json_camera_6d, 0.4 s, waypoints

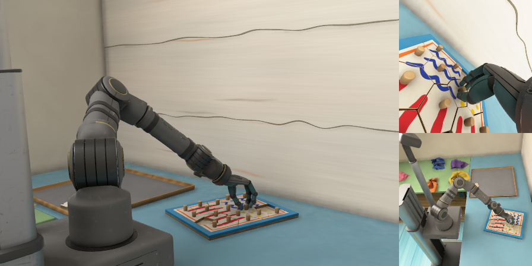R 136 215 1389, 25 95 20, 90 -31 32, 13, tips 11 26 104, 18 52 106, 3 52 105. Base. Camera 1228, -3 -99 -16
{"arm": {"position": [0.136, 0.215, 1.389], "rotation": [-0.365, -0.102, 0.925, 0.897, -0.305, 0.320], "gripper": 0.013, "thumb": [0.011, 0.026, 0.104], "index": [0.018, 0.052, 0.106], "middle": [0.003, 0.052, 0.105]}, "base": [0.000, 0.000, 0.000]}

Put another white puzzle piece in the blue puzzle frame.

{"arm": {"position": [0.136, 0.212, 1.389], "rotation": [-0.365, -0.102, 0.925, 0.897, -0.305, 0.320], "gripper": 0.013, "thumb": [0.011, 0.026, 0.104], "index": [0.018, 0.053, 0.106], "middle": [0.003, 0.052, 0.105]}, "base": [0.000, 0.000, 0.000]}
